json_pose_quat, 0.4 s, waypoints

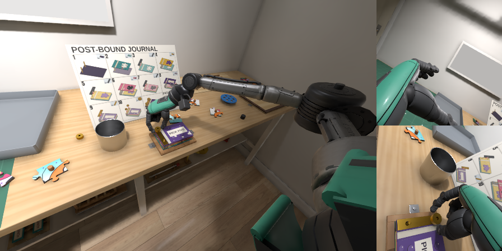R 553 -250 56, -2 0 -100, 61 79 -1, 6, tips 0 32 124, 29 61 125, 7 45 69, -10 42 62, -21 40 56. L 364 393 286, 69 -71 -14, -69 -60 -41, 96, tips 15 12 123, 21 -106 124, 4 -106 125, -13 -107 122, -28 -104 102. Base. Head -37 29. Camera 181 -54 439, 56 -52 -64, -58 -80 15
{"right": {"position": [0.553, -0.250, 0.056], "rotation": [0.010, -0.325, -0.946, 0.003], "gripper": 0.006, "thumb": [0.000, 0.032, 0.124], "index": [0.029, 0.061, 0.125], "middle": [0.007, 0.045, 0.069], "ring": [-0.010, 0.042, 0.062], "little": [-0.021, 0.040, 0.056]}, "left": {"position": [0.364, 0.393, 0.286], "rotation": [0.119, 0.619, -0.433, 0.644], "gripper": 0.096, "thumb": [0.015, 0.012, 0.123], "index": [0.021, -0.106, 0.124], "middle": [0.004, -0.106, 0.125], "ring": [-0.013, -0.107, 0.122], "little": [-0.028, -0.104, 0.102]}, "base": [0.000, 0.000, 0.000], "head": [-0.640, 0.508]}

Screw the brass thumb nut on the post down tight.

{"right": {"gripper": 0.000, "thumb": [0.014, 0.045, 0.123], "index": [0.023, 0.047, 0.121], "middle": [0.007, 0.045, 0.068], "little": [-0.021, 0.040, 0.055]}}
